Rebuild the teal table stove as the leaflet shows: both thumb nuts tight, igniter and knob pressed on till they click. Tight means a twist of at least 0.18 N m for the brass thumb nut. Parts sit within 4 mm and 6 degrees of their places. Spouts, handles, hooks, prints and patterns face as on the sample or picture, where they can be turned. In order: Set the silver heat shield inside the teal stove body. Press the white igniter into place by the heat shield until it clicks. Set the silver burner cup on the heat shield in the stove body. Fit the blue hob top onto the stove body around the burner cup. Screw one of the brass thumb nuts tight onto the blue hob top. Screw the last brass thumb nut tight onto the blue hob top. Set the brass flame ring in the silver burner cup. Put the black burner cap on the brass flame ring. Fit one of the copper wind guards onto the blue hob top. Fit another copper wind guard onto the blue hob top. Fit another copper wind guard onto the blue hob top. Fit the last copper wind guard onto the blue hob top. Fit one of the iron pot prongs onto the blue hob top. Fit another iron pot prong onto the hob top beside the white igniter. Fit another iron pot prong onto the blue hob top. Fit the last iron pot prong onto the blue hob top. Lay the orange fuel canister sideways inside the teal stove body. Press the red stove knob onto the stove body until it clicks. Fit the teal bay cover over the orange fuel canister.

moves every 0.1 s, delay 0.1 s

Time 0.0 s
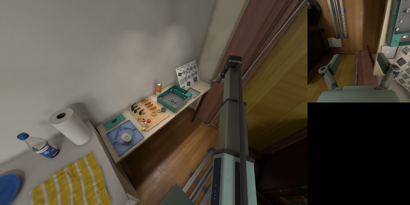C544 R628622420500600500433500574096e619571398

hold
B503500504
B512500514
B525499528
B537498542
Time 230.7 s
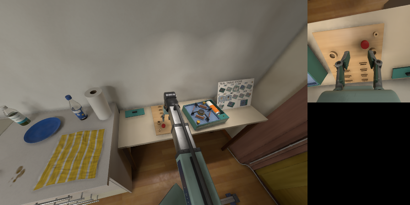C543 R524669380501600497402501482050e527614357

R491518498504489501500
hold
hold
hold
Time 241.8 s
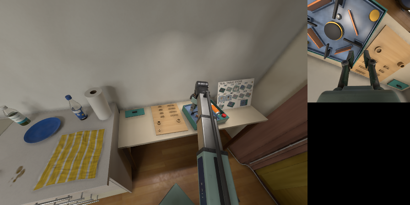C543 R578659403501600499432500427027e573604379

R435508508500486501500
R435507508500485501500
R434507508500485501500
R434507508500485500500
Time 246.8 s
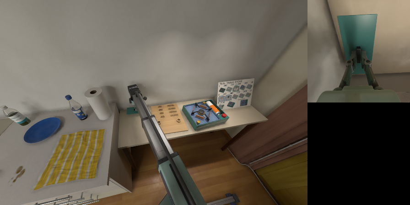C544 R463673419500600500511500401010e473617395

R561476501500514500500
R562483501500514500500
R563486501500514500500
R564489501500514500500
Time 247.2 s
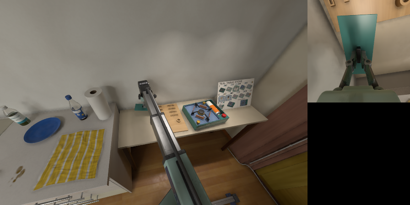C544 R485666419500600500494500400010e493610395

R565490502500514500500
R565491501500514500500
R565491501500514500500
R565491501500514499500
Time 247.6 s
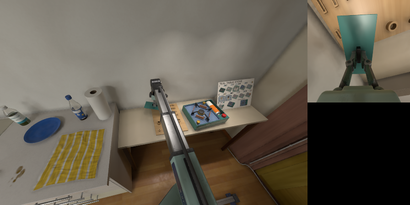C544 R509663420499600500476500403010e514608395

R565491501500514499500
R565492501500514499500
R564492501500514499500
R564492502500514499500
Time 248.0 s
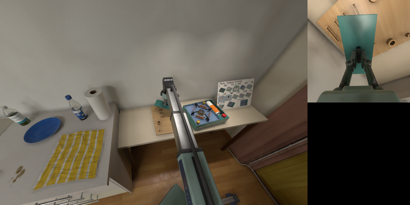C544 R532660420500600500460500408010e534605395

R564491502500514499500
R565491501500514500500
R565491501500513500500
R565491501500513500500
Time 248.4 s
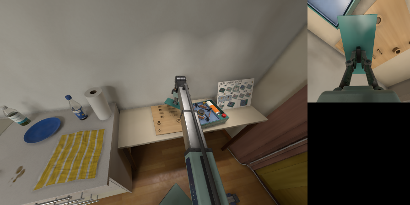C544 R555657421500600500445500417010e554603396

R564491502500514499500
R564492501500514499500
R565492501500514499500
R565491501500514500500
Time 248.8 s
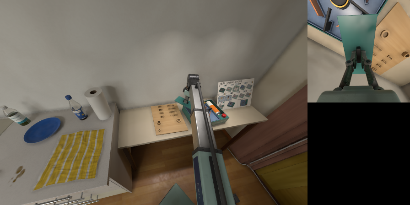C544 R578654421501600500431501427010e574600397

R565491501500514500500
R564492501500514500500
R564493501500514500500
R565493501500514500500
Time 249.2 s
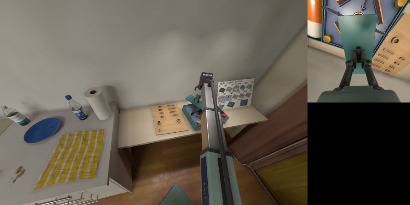C544 R602651422500600500419500441010e595598398

R565495502500514500500
R565499502500514500500
R565505501500514500500
R563511501500514500500
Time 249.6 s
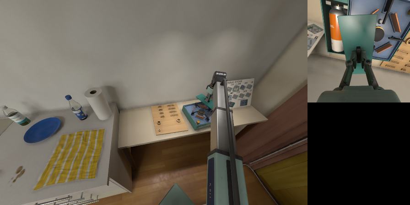C544 R625651422500600500410500456010e616597399

R556522501500514499500
R546532501500513499500
R530535500500510499500
R516531500500506500500
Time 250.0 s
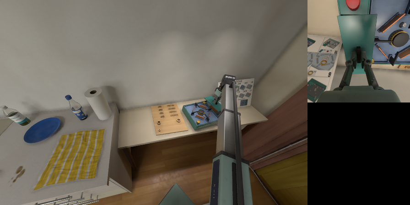C544 R642661423500600500404500471010e632606400

R505519500
R501508500
hold
hold
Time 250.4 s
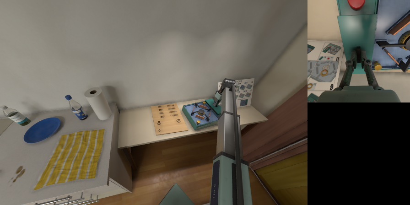C544 R644666423500600500404500473010e633610400

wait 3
R500501499
R500502499
R499504499
R499504499
R499504499
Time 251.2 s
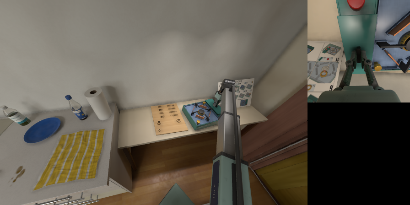C544 R644667422500600500404500473010e633612400

R500504500
R500504500
R500505500
R500504500
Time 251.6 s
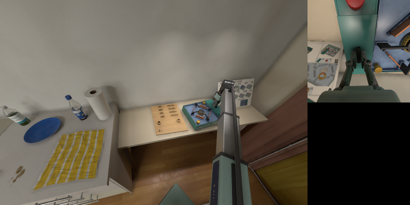C544 R644669422500600500404500473010e633613400

hold
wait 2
R500502500500500500511
hold
hold
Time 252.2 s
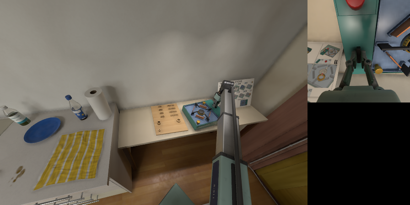C543 R644669422500600500404500473011e633614400

hold
hold
hold
R500491500
R500482499
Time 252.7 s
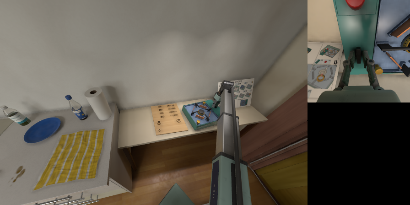C543 R644670422500600500404500473022e633613400

R498473494
R496470488500500500540
R492467478500500500540
R489464469500500500540
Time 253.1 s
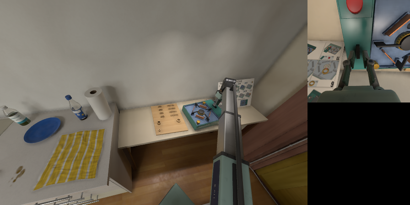C544 R643660420500600500404500473024e632604396

R486463462500500500540
R485464460500500500540
R485466461500500500524
R486468465
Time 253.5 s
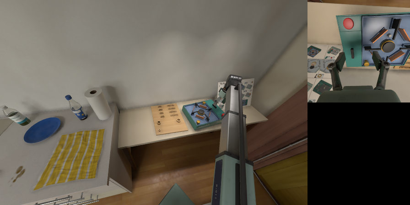C543 R638647406500600500404500473092e626593383

R489473472
R492479480
R496488489
hold
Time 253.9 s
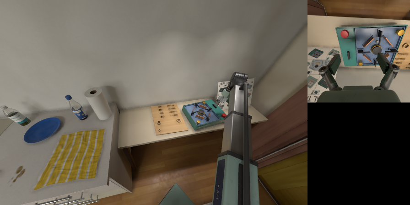C543 R634638397500600500404500473095e623586375

hold
hold
hold
hold
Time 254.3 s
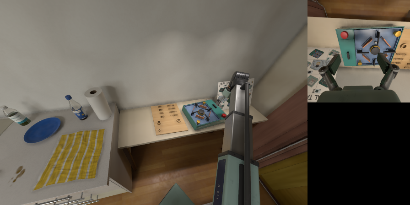C543 R634637396500600500404500473095e623586375

hold
hold
hold
hold
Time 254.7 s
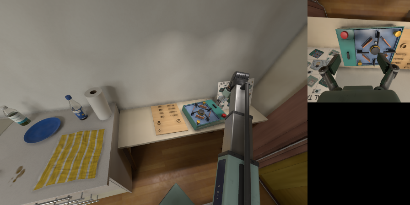C543 R634637396500600500404500473095e623586375

hold
hold
hold
hold
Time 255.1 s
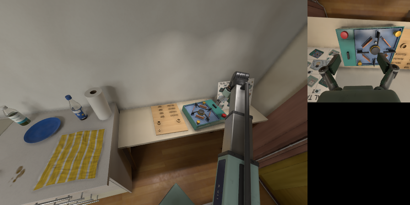C544 R634637396500600500404500473095e623586375

done
